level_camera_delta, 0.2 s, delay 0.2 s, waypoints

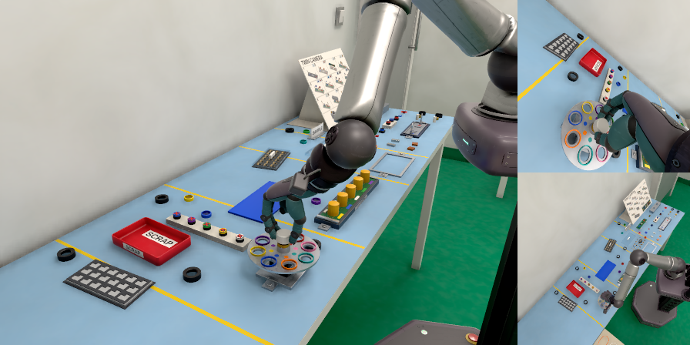R 45 426 673, 0 100 3, -78 -2 62, 22, tips 13 26 124, 23 62 125, 6 63 125, -10 43 56, -22 42 51. Base. Camera 517, 0 41 91, 100 0 0

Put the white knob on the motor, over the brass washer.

R499502500500625500486t505519495i499493498m500493498r500500500l501500500 B500500500
